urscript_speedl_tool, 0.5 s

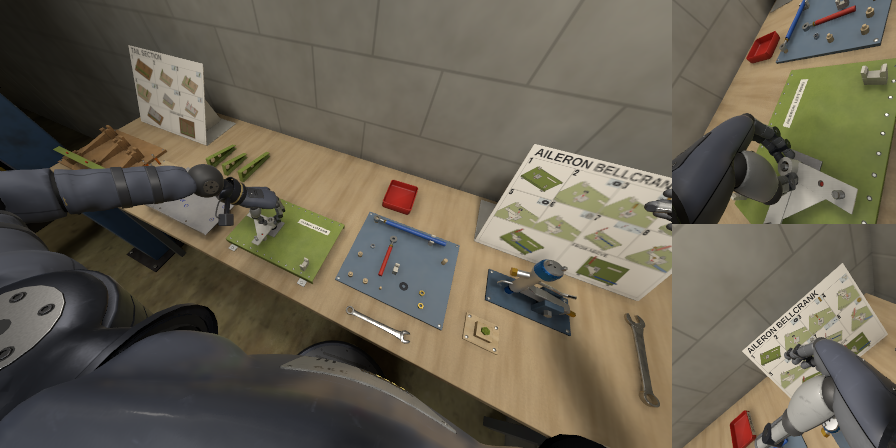R 486 254 212, -49 43 76, 87 29 40, 96, tips 15 -12 123, 21 106 124, 4 106 125, -13 107 122, -28 104 102. L -199 557 393, -6 100 3, -92 -4 -40, 15, tips 14 -30 124, 24 -60 125, 7 -61 125, -10 -43 56, -22 -42 51. Base. Head 17 56. Camera 613, 0 83 56, 100 0 0

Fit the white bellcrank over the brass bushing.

speedl(in_tool([0.000, 0.000, 0.000, 0.00, 0.00, 0.00]), a=5) # right
rq_move(0) # right
set_thumb([0.000, 0.000, 0.000]) # right
set_index([0.000, 0.000, 0.000]) # right
set_middle([0.000, 0.000, 0.000]) # right
set_ring([0.000, 0.000, 0.000]) # right
set_little([0.000, 0.000, 0.000]) # right
speedl(in_tool([0.000, -0.001, 0.010, 0.00, 0.00, 0.00]), a=5) # left
rq_move(254) # left
set_thumb([0.004, 0.005, 0.002]) # left
set_index([0.000, -0.003, 0.002]) # left
set_middle([0.001, -0.001, 0.000]) # left
set_ring([0.000, 0.000, 0.000]) # left
set_little([0.000, 0.000, 0.000]) # left
set_base([0.000, 0.000, 0.000])
set_head([0.00, 0.00])
